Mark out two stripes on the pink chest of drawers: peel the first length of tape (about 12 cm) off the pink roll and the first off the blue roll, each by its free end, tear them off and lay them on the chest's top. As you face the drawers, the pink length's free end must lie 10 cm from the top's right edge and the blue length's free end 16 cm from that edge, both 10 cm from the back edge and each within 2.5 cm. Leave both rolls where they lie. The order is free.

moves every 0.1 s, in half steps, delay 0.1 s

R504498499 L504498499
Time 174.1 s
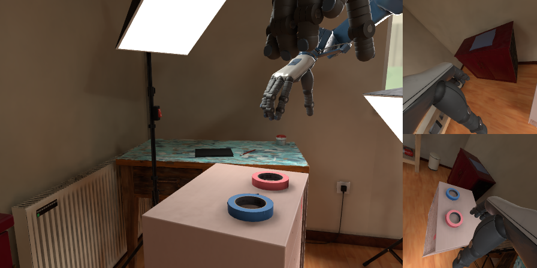C510 R576526489500600501414501450136t521485675i530648677m506649678r482650673l460647646e659457601 L536488342501600500586499551136t521515675i530352677m506351678r482350673l460353646e656484329

R504496499 L504496499
Re492504500 Le492502502
R502498499 L504498499
Re490508501 Le492506502
hold
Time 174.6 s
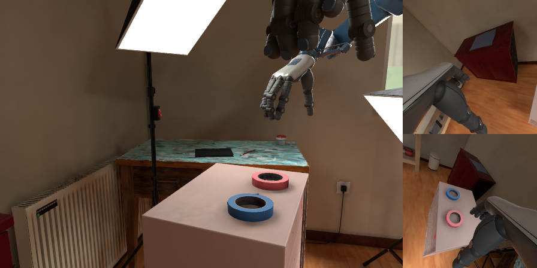C510 R576526489500600501414501450136t521485675i530648677m506649678r482650673l460647646e659459601 L537488342501600500586499551136t521515675i530352677m506351678r482350673l460353646e655485329

hold
hold
hold
hold
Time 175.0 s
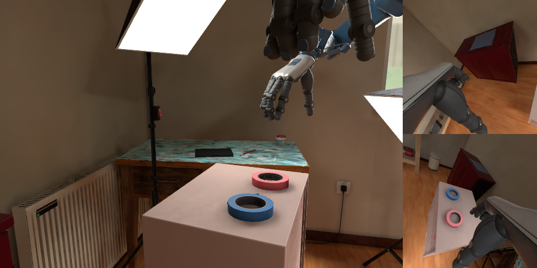C510 R576526489500600501414501449136t521485675i530648677m506649678r482650673l460647646e658459601 L537488342501600500586499551136t521515675i530352677m506351678r482350673l460353646e655485329

R502500499 L504500499
R502510499e491510498 L502510499e496508501
R502524499e492526500 L502524499e496524501
R504538499e494540500 L504538499e496540501
R502548499e494546500 L504548499e499546502
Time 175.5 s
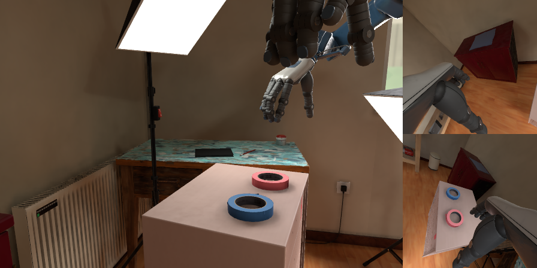C510 R576530489500600501414501450136t521485675i530648677m506649678r482650673l460647646e658464601 L537492342501600500586499551136t521515675i530352677m506351678r482350673l460353646e655490329

R502554499e493548498 L504554499e501548504
R504550499e493544498 L504550499e501546504
R504540499e494540500 L504540499e497540503
R504536501e494540500 L504536499e496538501
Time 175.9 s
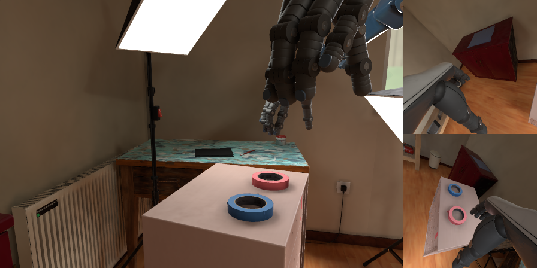C510 R576541489500600501414501449136t521485675i530648677m506649678r482650673l460647646e658473601 L536503342501600500586499551136t521515675i530352677m506351678r482350673l460353646e655499329

R504538501e494542500 L504538499e496540501
R504540499e492544500 L504540499e497542503
R502542499e491544498 L502542499e497542503
R502540499e491542498 L502540501e497542503
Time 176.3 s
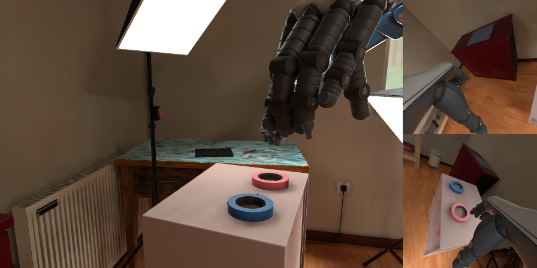C510 R576549489500600501414501449136t521485675i530648677m506649678r482650673l460647646e659482601 L537511342501600500586499551136t521515675i530352677m506351678r482350673l460353646e655508329

R502540499e492542500 L504542499e497542503
R504540499e492542500 L504540499e497542503
R504538499e492542500 L504538499e496540501
R504528499e492538500 L502526499e492534500
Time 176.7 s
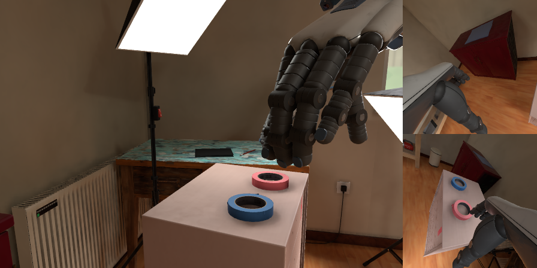C510 R576558489500600501414501450136t521485675i530648677m506649678r482650673l460647646e659490601 L537520342501600500586499551136t521515675i530352677m506351678r482350673l460353646e655517329

R502512499e490522501 L502512499
hold
hold
hold
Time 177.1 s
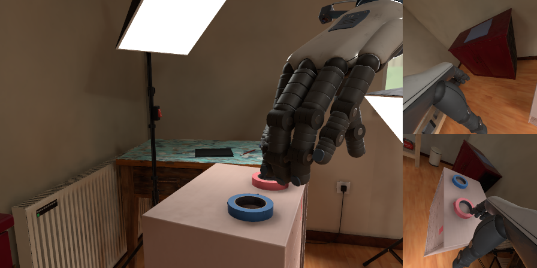C510 R576560489500600501414501449136t521485675i530648677m506649678r482650673l460647646e658493601 L536522342501600500586499551136t521515675i530352677m506351678r482350673l460353646e655520329

hold
L504500499
hold
Li501500500r500505501
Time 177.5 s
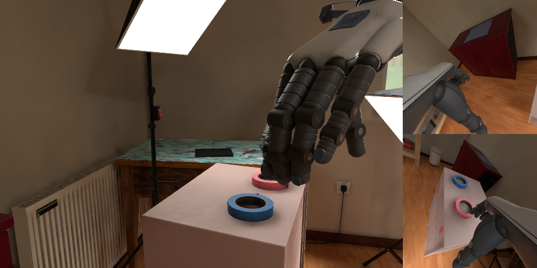C510 R576561489500600501414501450136t521485675i530648677m506649678r482650673l460647646e658493601 L537523342501600500586499551136t521515675i530352677m506351678r482350673l460353646e655520329

Li502500500m501500500r500533498l502518507
Li503500500m502500500r502581472l506560504
Lm503500500r503583436l510588472
Lr503552427l508568436
